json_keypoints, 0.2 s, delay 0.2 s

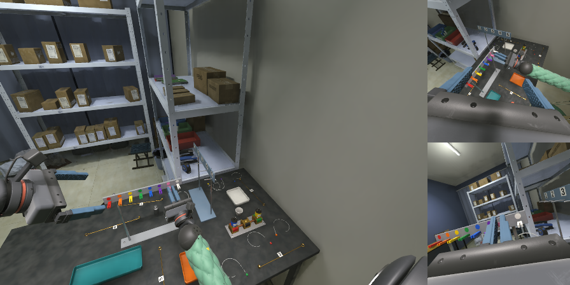R 737 -159 309, 95 3 32, 6 -99 -9, 7. L 595 73 522, 38 -72 -58, -92 -26 -29, 110. Camera 140 -40 859, 77 -42 -48, -48 -88 0
{"right": {"points": [623.8, -161.8, 270.4, 736.5, -145.1, 310.4, 738.1, -172.0, 307.9]}, "left": {"points": [549.2, 160.0, 591.0, 535.5, 56.5, 503.2, 655.3, 90.4, 540.7]}}

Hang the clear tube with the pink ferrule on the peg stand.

{"right": {"points": [641.1, -165.0, 268.4, 753.9, -148.6, 308.3, 755.5, -174.9, 305.9]}, "left": {"points": [549.0, 159.9, 591.0, 535.3, 56.4, 503.2, 655.1, 90.3, 540.7]}}
